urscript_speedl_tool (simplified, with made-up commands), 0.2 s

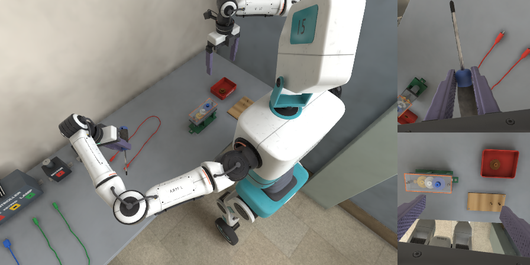R 88 687 779, 0 100 -1, 77 1 64, 128. L -313 797 427, 27 94 23, -95 29 -7, 26. Base. Camera 1006, -1 85 53, 100 2 0

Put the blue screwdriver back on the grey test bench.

right: speedl(in_tool([0.000, 0.000, 0.000, 0.00, 0.00, 0.00]), a=5)
right: rq_move(0)
left: speedl(in_tool([0.141, 0.176, -0.062, -0.23, 0.12, -0.62]), a=5)
left: rq_move(255)
set_base([0.000, 0.000, 0.00])
